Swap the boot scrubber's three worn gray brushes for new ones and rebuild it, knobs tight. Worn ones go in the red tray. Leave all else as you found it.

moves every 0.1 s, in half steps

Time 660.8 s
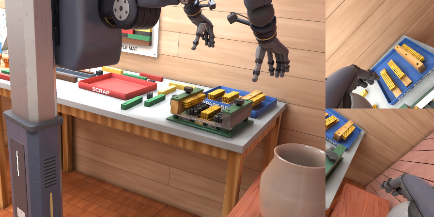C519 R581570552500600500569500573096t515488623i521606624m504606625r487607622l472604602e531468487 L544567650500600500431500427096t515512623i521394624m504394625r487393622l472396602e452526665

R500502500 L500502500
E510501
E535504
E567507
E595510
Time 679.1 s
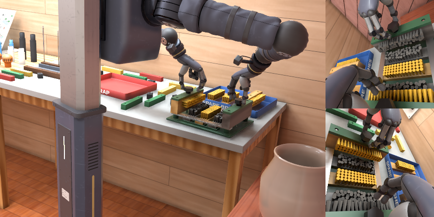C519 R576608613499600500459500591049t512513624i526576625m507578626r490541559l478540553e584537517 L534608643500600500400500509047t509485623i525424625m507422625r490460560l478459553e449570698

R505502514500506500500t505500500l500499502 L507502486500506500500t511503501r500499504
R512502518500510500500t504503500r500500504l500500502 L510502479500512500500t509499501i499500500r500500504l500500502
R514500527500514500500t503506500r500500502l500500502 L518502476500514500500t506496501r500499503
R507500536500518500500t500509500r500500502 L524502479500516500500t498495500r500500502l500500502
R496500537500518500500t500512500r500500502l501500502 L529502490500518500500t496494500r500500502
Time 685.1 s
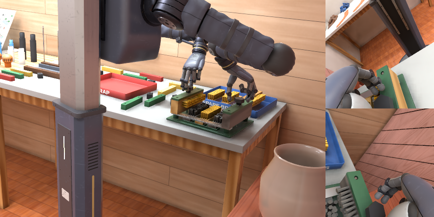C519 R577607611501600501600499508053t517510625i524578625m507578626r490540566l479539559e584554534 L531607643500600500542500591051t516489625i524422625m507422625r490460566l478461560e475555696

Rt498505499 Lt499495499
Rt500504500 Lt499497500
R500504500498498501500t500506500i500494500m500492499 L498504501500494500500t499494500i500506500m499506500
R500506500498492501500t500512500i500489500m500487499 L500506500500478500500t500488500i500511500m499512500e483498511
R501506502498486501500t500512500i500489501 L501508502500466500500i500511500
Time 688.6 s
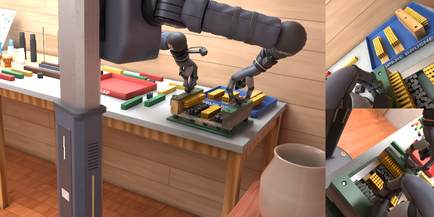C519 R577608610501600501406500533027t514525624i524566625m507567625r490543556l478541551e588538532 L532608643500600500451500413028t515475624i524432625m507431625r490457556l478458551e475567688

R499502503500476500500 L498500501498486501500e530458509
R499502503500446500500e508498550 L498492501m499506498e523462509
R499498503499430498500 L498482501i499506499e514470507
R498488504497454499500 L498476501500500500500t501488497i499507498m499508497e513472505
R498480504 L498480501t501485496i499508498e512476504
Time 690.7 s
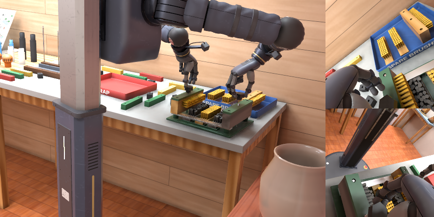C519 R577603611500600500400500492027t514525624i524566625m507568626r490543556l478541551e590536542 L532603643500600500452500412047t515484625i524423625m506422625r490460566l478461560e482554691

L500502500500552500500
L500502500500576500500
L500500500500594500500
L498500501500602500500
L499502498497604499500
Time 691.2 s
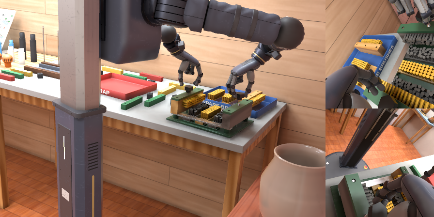C519 R577603611500600500400500492027t514525624i524566625m507568626r490543556l478541551e590536542 L532603643499600501406499465047t515484625i524423625m506422625r490460566l478461560e469541704

L499502498497606499500e435436539
Rt502512497 L500500500499602498500
L502500499499586498500
L502500499497572499500
L500502500498566501500
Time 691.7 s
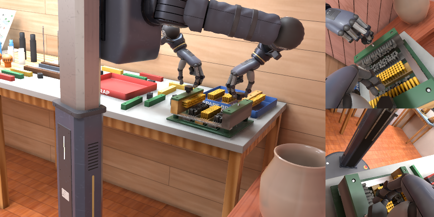C519 R577603611500600500400500492027t515525624i524566625m507568625r490543556l478541551e590536542 L531604643499600500413499549047t515484625i524423625m506422625r490460566l478461560e462523709

L501502502500554500500
L505502504499542498500e521464488
L504504502499540498500e496524505
L500508500500536500500e483562511
Re501500502 L497520499498524501500e487564509
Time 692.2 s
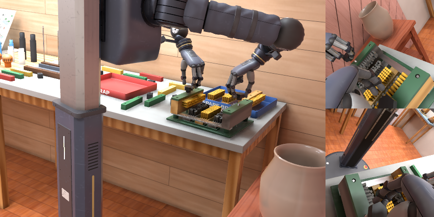C519 R577604611500600500400500492027t515525624i524566625m507568626r490543556l478541551e590537542 L532605643500600500443500582047t515484625i524423625m506422625r490460566l478461560e465519708

L497526499498512501500e497540502
Le502514499
L499508498
hold
hold
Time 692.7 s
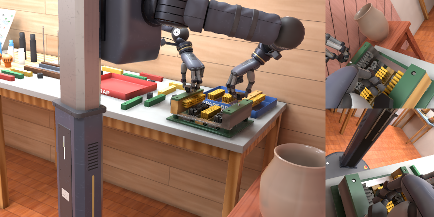C519 R577603611500600500400500492027t515525624i524566625m507568626r490543556l478541551e590536542 L532607643500600500445500584047t515484625i524423625m506422625r490460566l478461560e465525708

Lt500493500i500505500m500506500
Lt500487500i500511500m500512500
Li500512500m500512500
L500502500502498499500t500497499i500501500m500501499
L500504500502480499500t501493498i499500500m500501499r500500498l501499498
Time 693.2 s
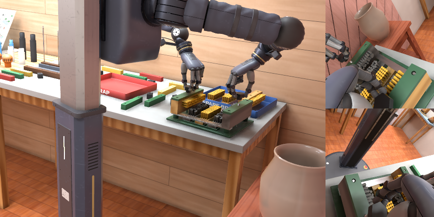C519 R577603611500600500400500492027t515525624i524566625m507568625r490543556l478541551e590536542 L532608643500600501443500582031t515476625i524430625m506430625r490460566l478461560e465524708

L500504500500462500500t501486496i499503499m500504498r500500497e497480502
Re501494502 L498502497498452501500t502484496i499507498m500507498l501499497e478518507
Re501500502 L498502497500446500500m500507497r500500497l501500497e466550511
L498500497500442500500t504483496i499507498m500509497r500500497
L501500497500438500500r500500497l500500498
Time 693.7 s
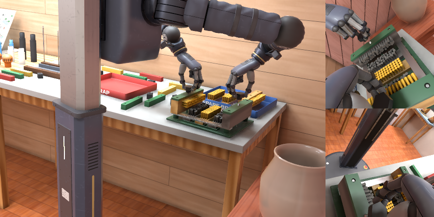C519 R577603611500600500400500492027t515525624i524566625m507568625r490543556l478541551e590536542 L532608644499600500411499546028t513474624i523432625m506430625r490460562l479461556e460531710

L501502497500422500500r500500497l500500498
L501500497502406499500l500500498
L501500497501400497500t504484496m500508498r500499497l500499498e532574469
L502502499501400497500
L502502499500400500500e567562445
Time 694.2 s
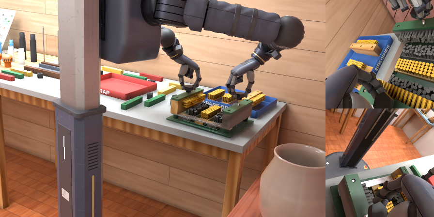C519 R577603611500600500400501492027t515525624i524566625m507568625r490543556l478541551e590536542 L532608644500600500405500469027t515474624i523432625m506432625r490460558l479460553e463551704

L502502499501400502500r500499498l500499498
Rt500511498 L503500498501404502500
L503500498501410502500e563532440
L502494499503442501500r499498499e554490469
L502484499e532472493
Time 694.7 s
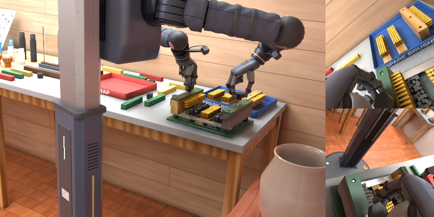C519 R577603611500600500400500492027t515525625i524566625m507567625r490543556l478541551e590536542 L532606643501600500457500410027t515474624i523431625m506432625r490458556l478459551e479561689

L500480500501496502500t503486497i500506499m500506498e517472503
L497484499t502489497i500505499m500504498e512474507
L497492499
L498498501t501490498m500504499
hold
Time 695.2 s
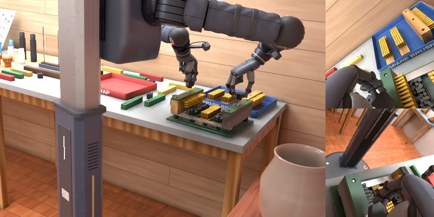C519 R577603611500600500400500492027t515525625i524566625m507567625r490543556l478541551e590536542 L532603643500600500457500410027t516473624i524431625m506432624r490457556l478459551e482556690

L500502500
R496502501t500512497i498495499m499492497 L498502501500502500500t500489497
R476502507500490500500t500513496i498494498 L486504519500514500500t500488497i499507499m500505499e483470528
R448504516500478500500 L470508542499530498500t501487496i498508498m500506498e451446560
R416508526500466500500 L455524562498544497500t501485496i498509498m500508497e409450576
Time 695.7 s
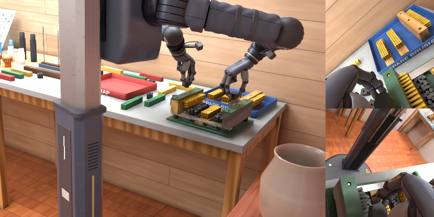C519 R572604612500600501401500484027t515525624i523566625m506567625r490543556l478541551e590536545 L529604647500600500447500415027t515473624i524431625m506432625r490457556l478459551e477550697

R392510532501458502500 L444548571496552498500t501487497i498508498m500507498e371474573
R384510535501456502500 L452572557497542499500t502485496i499509498m500507498e383504548
R389508532500458500500 L470590535499528498500t502483496i499510498m500508498e425522517
R416508523500466500500t500514497i499494499 L488592515t502481495m500509497e464534497
R447506514501476502500t500516496i499493499m500491497 L498584504500504500500e489538488
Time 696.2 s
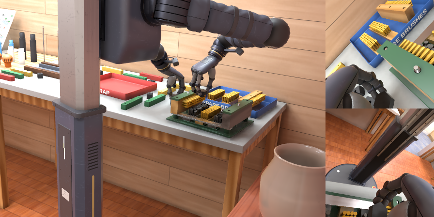C519 R542606622500600501416500446027t515525624i523566625m506567625r490543556l478541551e588540565 L519625660501600498423500436026t515473624i524431625m506433625r490457556l478459551e453551707

R473504506501488502500t500515497i499494499m500492497 L502564499i498511497e499530488
R489502502t500513497 L502542499e502520492
L499522498t501484495i498510497m500507497
Lt501487497i499508498m500505498
R502502499 Lt501486496m501506498
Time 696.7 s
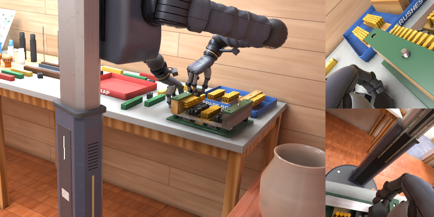C519 R540606622499600501417500444027t515525624i524566625m506567625r490543556l478541551e587541569 L520633660501600498423500437026t515473624i524431625m505433625r490457556l478459551e453556705

Lt501487497m501505499
Lt501488498i499506499
Lt500495499i499502499m500502499
L500500500t500501500i500499500m499500500
Lt500502500i500498500m499498500
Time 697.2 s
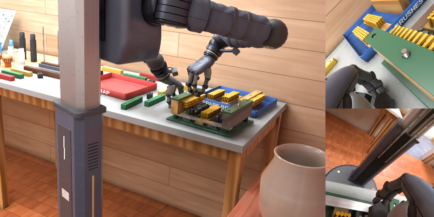C519 R540606622499600501417500444027t515525624i524566625m506567625r490543556l478541551e587541569 L519633660501600498423500437029t515475625i524430625m506432625r490457556l478459551e453556705

Lt500503500i500497500m499497500
Lt500504500i500496500m500496500
Lt500510500i500491500m500491500r500501502l501502502
L500498500i500493500m501492500r500502506l501502505
L500494500r500501505l500501504
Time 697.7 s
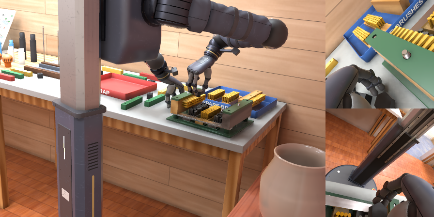C519 R540606622499600501417500444027t515525624i524566625m506567625r490543556l478541551e587541569 L520632660501600498423500437047t515484625i524421625m506422625r490459559l479460554e453556705

L500478500m501497500r500501503l500501503
L498458501500502500500r500502504l500500502
L487434509500518500500e475442527
R497500499500498500500 L471418522503538501500l501500502
R480498506500492500500 L454430536501562502500r500500502
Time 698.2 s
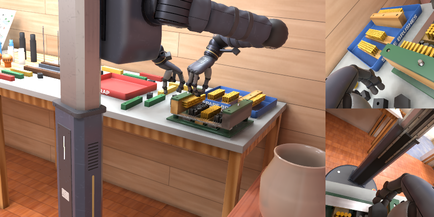C519 R540606622499600501418500443027t515525624i524566625m506567625r490543556l478541551e587541569 L516616663501600499411500454050t515486625i524421625m506421625r490461564l479461557e447544711

R457494512500484500500 L440450543499580503500l500500502e365396526
R437494518500476500500 L438462544500580500500r500499501l500500502e373400509
R428498522500470500500 L444468538500574500500r500499501
R431502520500472500500 L455474530500564500500
R447502514500478500500 L472480523499546498500
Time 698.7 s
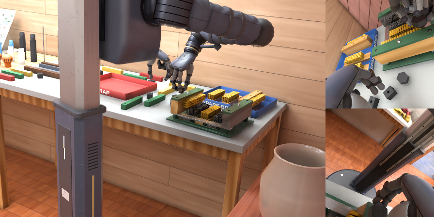C519 R522605627499600501434500425027t515525624i524566625m506567625r490543556l478541551e581543584 L501606674500600500402500520050t515486625i524421625m506421625r490460566l478461559e418519713

R459502511500484500500 L479488519498532501500
R465502509500486500500 L481490518501528502500
R465502509500486500500 L481490518501528502500
R463502510501486502500 L480492516500528500500
R454518514500482500500 L477490516500530500500e461514493
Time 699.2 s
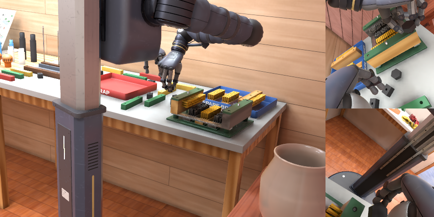C519 R512605631499600501445500416027t515525624i524566625m506567625r490543556l478541551e575544594 L496602679500600500411500545050t515486625i524421625m506421625r490460566l478461560e414510711

R444546517500478500500 L477488516500532500500e456528491
R447570514500478500500 L481490511500528500500e464524493
R466586511500486500500t499514496
R485588506t500516496i499493498m500491497 L500500500
R497580499501498502500t500518495i499492497e479534502 L502502499
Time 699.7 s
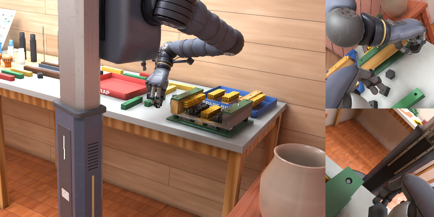C519 R502625634499600500457499410027t514525624i524566625m506567625r490543556l478541551e562555604 L492600681500600500419500558050t515486625i524421625m506421625r490460566l478461560e407514710

R501562497t501519495i499491497m500490496
R500544500
R500526500t501516496i499494498m500491497
R500510500502500499500t501513497i499495499m500493498
hold
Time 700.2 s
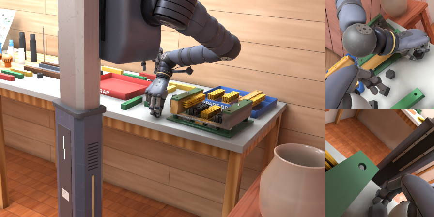C519 R502633633499600501457500410027t514525624i524565625m506567625r490543556l478541551e560559604 L492600681500600500419500558050t515486625i524421625m506421625r490460566l478461560e407514710

Rt501515496m500492497
Rt501517496i498493498m500490497
Rt500509498i499496499m500495498
Rt500499500i501500500m500500501
R500500500t500498500i500502500m500502500
Rt500497500i500503500m500503500
Rt500497500i500504500m500504499
Rt500493500i500509500m500508500r500499502l500499501
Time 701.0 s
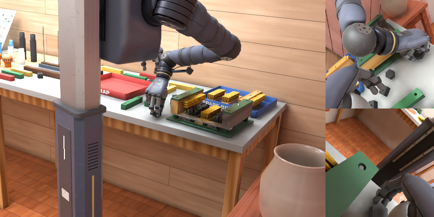C519 R502633634499600501457500410033t514522624i524568625m506570625r490543556l478541551e560559604 L492600681500600500419500558050t515486625i524421625m506421625r490460566l478461560e407514710

R502500499t501495500r500500504l500498505
R502496499t501496500i500506500r500499504l500499504
R500484500r500498506l500499503
R500466500i500501500r500498505l501499504
R504444499500502500500r500499504l501499504
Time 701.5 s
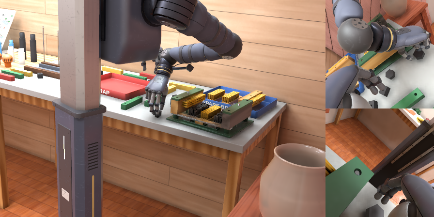C519 R502630633499600501457500410046t514517624i524576625m506577625r490541562l478540555e561557604 L492600681500600500419500558050t515486625i524421625m506421625r490460566l478461560e407514710

R512420499500506500500l501500504e529454497
R533410502500518500500r500500502l500500502e544446482
R560416503498532501500e559450458
R586438502498546501500 L510502490
R607466505500556500500 L529502475e531502510
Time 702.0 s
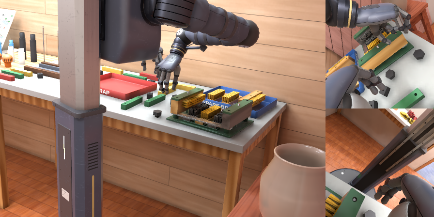C519 R512608634499600501441500419046t514516624i524577625m506577625r490540566l479539559e574545594 L492600681500600500419500558050t515486625i524421625m506421625r490460566l478461560e408514710

R617486505500562500500 L547502456e554506516
R622494505497564499500 L565502439e578514519
R620496506497564499500 L575500430e590522519
R617494505500562500500 L579500425e603524513
R617494505500562500500 L581500423
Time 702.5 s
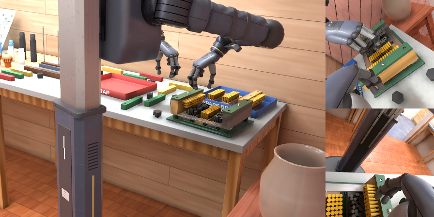C519 R545604635499600500406499466046t514516624i524577625m506577625r490540566l478539559e587541571 L508600666499600500419499558050t515486625i524421625m506421625r490460566l478461560e430518714

R619496504500564500500 L581500423
R619496504499562498500 L580504426
R618494507499562498500e510486457 L576512430
R615494506500562500500e508486466 L556530447
R610494505500558500500e504492471 L528554474
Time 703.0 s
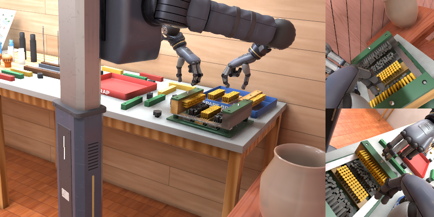C519 R581602636499600500405499532046t514516624i524577625m506577625r490540566l478539559e590539557 L531603644499600500419499558050t515486625i524421625m506421625r490460566l478461560e459525710

R590496504499548498500e502494482 L507560493
R564498505499536498500e501492487 L498548501
R538498503501522497500 L497528502
R517500500 L498512501
L500504500
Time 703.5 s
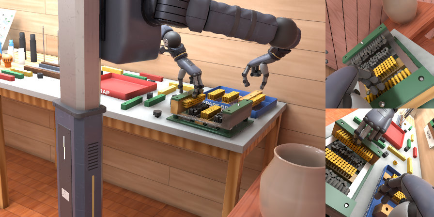C519 R597600637500600500419500558046t514516624i524577625m506577625r490540566l478539559e590538554 L532613643500600500419500558050t515486625i524421625m506421625r490460566l478461560e461532709

R497502499500500500500
hold
hold
hold
L500504500t500496500i500504500m500504500
Lt500488500i500512500m500512500
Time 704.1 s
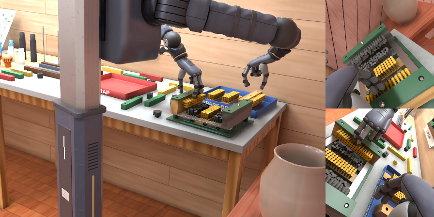C519 R597600637500600500419500558046t514516624i524577625m506577625r490540566l478539559e590538554 L532613643500600500419500558050t515486625i524421625m506421625r490460566l478461560e461533709

L498504501t500488500m500512500
Lt500495500i500504500m500504500
Lt501495499i499502500m500502499r500500499l501500499
L500498500t501487497i499505499m500505498r500500497l501500497
L500480500t502480495i498509498m499509497
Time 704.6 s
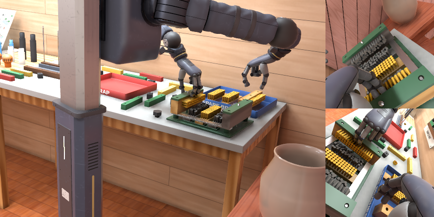C519 R597600637500600500419500558046t514516624i524577625m506577625r490540566l478539559e590538554 L532614643500600500419500558032t515476625i524430625m506430625r490460566l479461559e461533709

L498456501499502498500t501482495i499509498r500500497
R500502500 L483442504499506498500t501481495i499512497m499511497r500500497l501500498e482442510
Re500498500 L462442509498510501500l501499498e469438511
L432470517499518503500r500500497l500500498e442456515
L404502526500524500500r500500497l500500498e419474516
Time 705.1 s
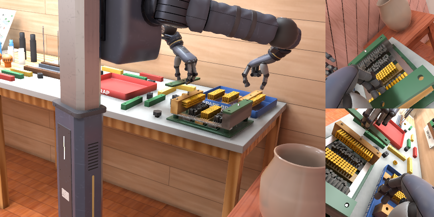C519 R597601637500600500419500558046t514516624i524577625m506577625r490540566l478539559e590538554 L526601645500600499422500563029t515475624i524431625m506431625r490460561l479460555e453521712

L393518531500528500500e404494515
L390522531500528500500r500499497l500499498e389514510
L389524529500528500500e381528503
L389526529501530502500e376530492
L389526529499530503500r500499499l500499499
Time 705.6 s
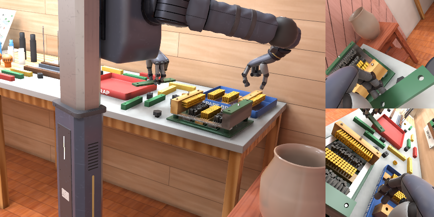C519 R597601637500600500419500558046t514516624i524577625m506577625r490540566l478539559e590538555 L494606654501600500443500582029t515475624i524431625m506431625r490459557l479460552e422524714

L391524528499530503500
L391524528501528502500e388516463
L389524529501528502500r499499499l500499499
L389524532499530503500
L389526532499530503500
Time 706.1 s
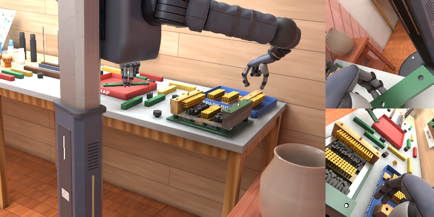C519 R597600637500600500419500558046t514516624i524577625m506577625r490540566l478539559e590538555 L464612663501600500468501595029t515475624i524431625m506431625r490458556l478458551e392528704

L390526531501530502500
L392528530501528502500
L407542527501524502500
L428558522499520503500
L460572512501512504500
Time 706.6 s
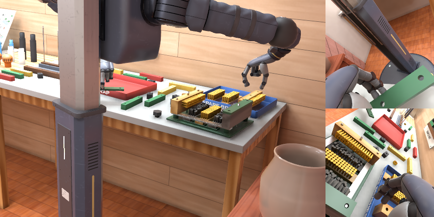C519 R596600637500600500419500558046t514516624i524577625m506577625r490540566l478539559e590538555 L438622670501600499491501600029t515475624i524431625m506431625r490458556l478458551e378527694

L486574505
L498558501
L500536500
L499518498
hold
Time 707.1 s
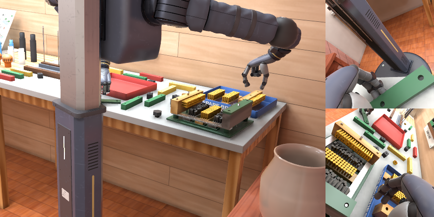C519 R597601637500600500419500558046t514516624i524577625m506577625r490540566l478539559e590538555 L436635671499600500493500600029t515475624i524431625m506431625r490458556l478458551e386530699

hold
hold
Lt501485496i499507498m500507497r500499500
L500502500t500495499i500502499m500502499
Lt500501500i500499500m500499500r500501500
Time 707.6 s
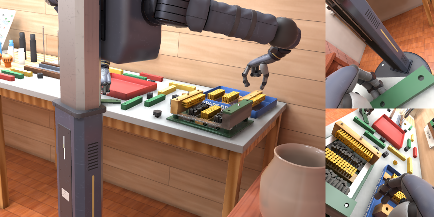C519 R597601637500600500419500558046t514516624i524577625m506577625r490540566l478539559e590538555 L436635671499600500493500600030t515476624i524431625m506431625r490457556l478458551e385530699

Lt500502500i500498500m500498500r500501500
Lt500504500i500497500m500497500
L498498501t500505500i500496500m500496500
L498478501t500510500i500491500m500491500r500500503l500502503
L502452499t500508500i500493500r500501503l500501503
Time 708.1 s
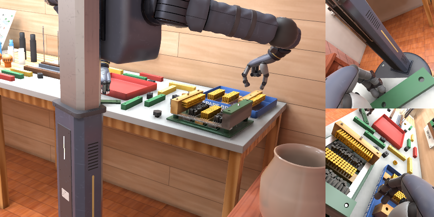C519 R597601637500600500419500558046t514516624i524577625m506577625r490540566l478539559e590538555 L436634671499600500493500600038t515480624i524427625m506427625r490458556l478458551e384529698

L514428493500498500500t500505500m500495500r500501507l501502505
L533418485500494500500t500501500l501501502
L564438473500488500500l500500502
L595464462500484500500r500500502l501501503
L611480457500482500500r500500502
